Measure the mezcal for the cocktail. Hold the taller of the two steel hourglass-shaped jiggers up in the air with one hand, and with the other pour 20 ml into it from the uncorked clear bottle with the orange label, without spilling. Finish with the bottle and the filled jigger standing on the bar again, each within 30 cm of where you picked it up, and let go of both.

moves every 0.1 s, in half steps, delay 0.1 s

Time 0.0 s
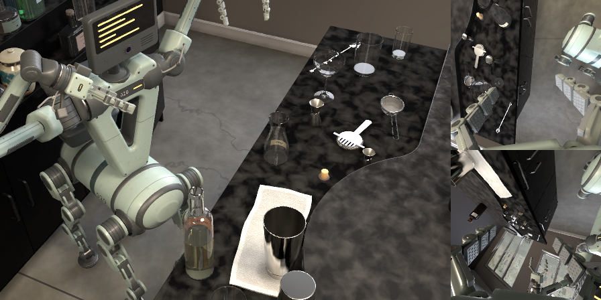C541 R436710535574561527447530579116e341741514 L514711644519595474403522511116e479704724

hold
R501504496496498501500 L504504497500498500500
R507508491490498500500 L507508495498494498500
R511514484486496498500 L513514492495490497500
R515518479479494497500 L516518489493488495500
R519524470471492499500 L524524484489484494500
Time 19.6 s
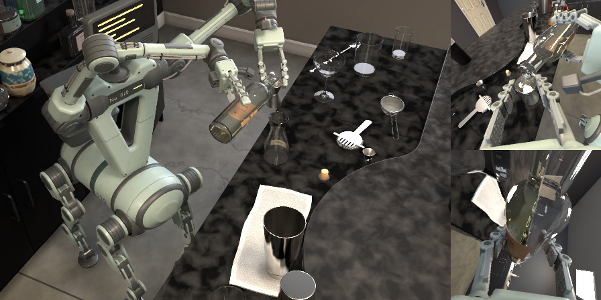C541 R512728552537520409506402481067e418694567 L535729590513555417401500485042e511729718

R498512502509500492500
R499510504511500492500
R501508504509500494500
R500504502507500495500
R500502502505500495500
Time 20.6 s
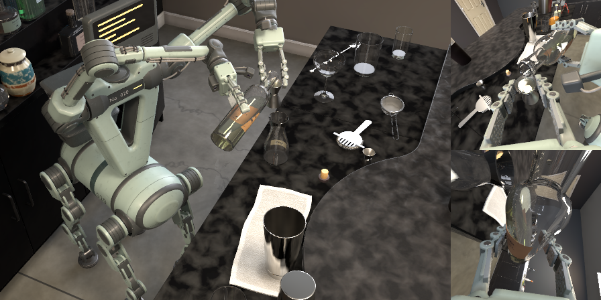C541 R512732553539527412498405470067e418695564 L535729590513555417401500485042e511729718

R493498495507500495500
R492498487513500492500
R490496479516500489500
R487494470518502487500
R487490462520504485500
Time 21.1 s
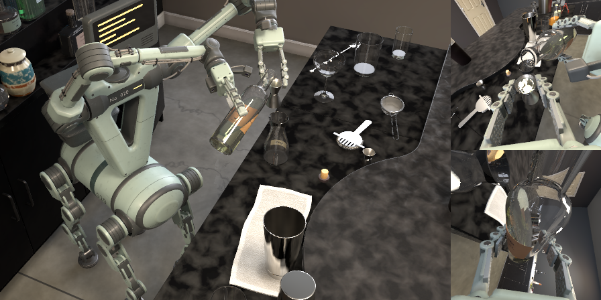C541 R510732549541534415491409459067e413696556 L535729590513555417401500485042e511729718

R488486453521504482500 L502500500500498500500
R491480445521506480500 L506502499500494500500
R491476435523508478500 L512502498500490500500
R492472426523508478500 L518504499500484500500
R493470420523508478500 L524506498500480500500
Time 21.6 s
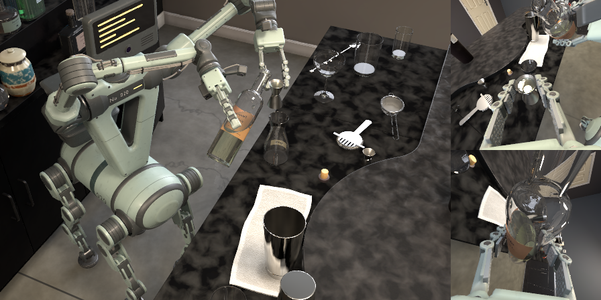C541 R508728534544544422472424441067e403699543 L537730590517555418402500479042e510727717

R493470420523510478500 L526508498500476500500e497490496
R490474416523510478500 L530510497498474500500e495486495
R486482415522508476500 L532512499500472500500e492478491
R481492410522508476500 L534512498500470498500
R477500409523510478500 L534514496500468498500
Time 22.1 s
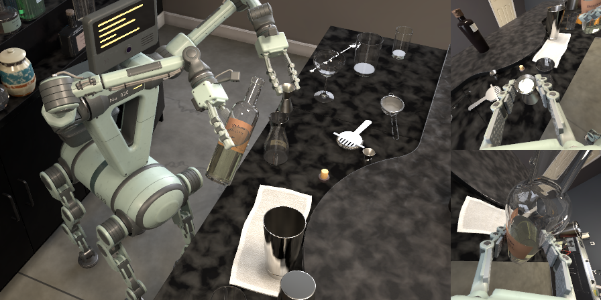C541 R505723510549552430453448429067e393706530 L545733589537554425410500456042e509722715

R472508407523510478500 L536516496500468500500
R469518410521508480500 L536518498500468500500
R465526413519508481500 L536522498500468500500
R463532415519508481500 L538526498500468500500
R464536417519508483500 L540534497500466500500
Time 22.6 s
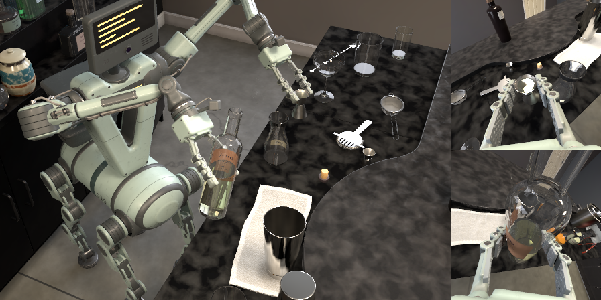C541 R497728484554556437439475425067e381718518 L556739587558554439427500431042e506712707

R462538417518508485500e457540473 L538542498500464500500
R465538425516506485500e460538478 L534548498498468500500
R466540433514506486500e464540480 L528552497498474500500
R476548451511504490500e471534485 L518552501500484500500
R485552472507502493500e480526487 L506550501
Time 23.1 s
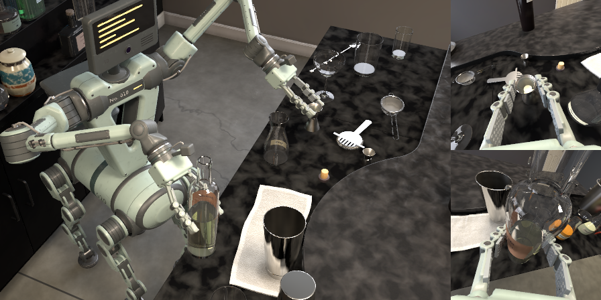C541 R488741462559557443432497427067e371729512 L565751586573554458450500414042e507705695

R494546491e487520492 L501542504500498502500
R498534500 L500532502
R499522504 L500522502
R498512502 L498512502
R498504502 L498504502
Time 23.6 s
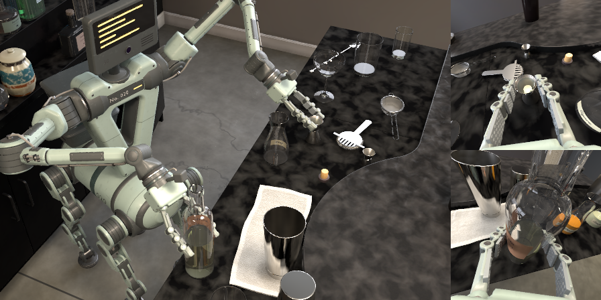C541 R487752460560557444432500427067e368734511 L566761586573555459451500413042e509707693

hold
hold
R498496502
hold
R498500502502500500540 L498502502500500500530
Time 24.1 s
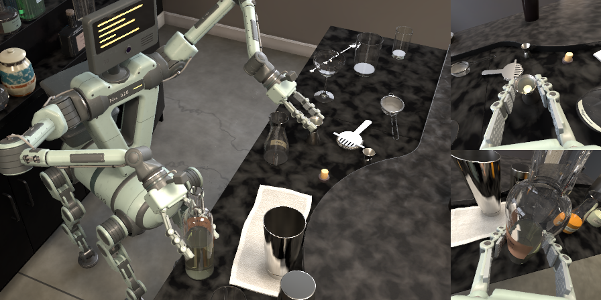C541 R487753460560557444432500427067e368734510 L566761586573555459451500413042e509707693

R498500500502500500540
R500500500500500500540
R500500500500500500540
R498500500500500500540 L500500500
R498502500500500500538
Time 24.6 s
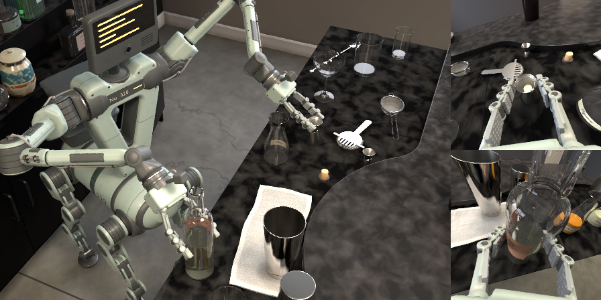C541 R487753460560557444432500427083e368734510 L565762587573555459451500413058e509707693

hold
hold
hold
hold
hold
